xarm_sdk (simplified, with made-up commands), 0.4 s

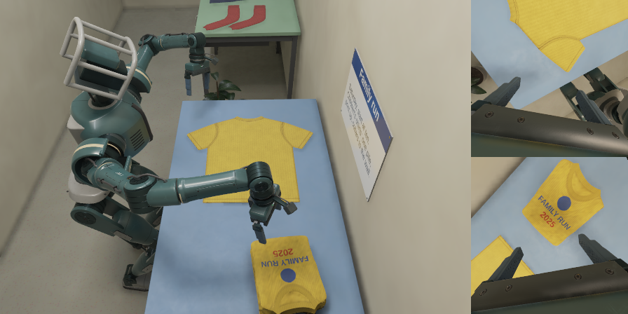R 583 -414 996, 17 0 -99, -41 -91 -7, 110. L 313 320 939, -4 -33 -94, -56 -77 29, 110. Base. Camera 511 -1020 1906, -2 69 -72, 100 1 -3
right.set_servo_cartesian([583.2, -414.0, 995.8, -175.7, -8.7, -25.2])
right.set_gripper_position(850)
left.set_servo_cartesian([313.3, 320.3, 939.3, 162.8, -8.9, -33.4])
left.set_gripper_position(850)
base.move(0.0, 0.0, 0.0)

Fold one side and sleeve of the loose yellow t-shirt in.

right.set_servo_cartesian([583.1, -414.0, 995.3, -175.7, -8.7, -25.3])
left.set_servo_cartesian([313.6, 250.4, 924.7, 168.3, -11.1, -57.3])
base.move(-0.1, 0.0, 0.0)
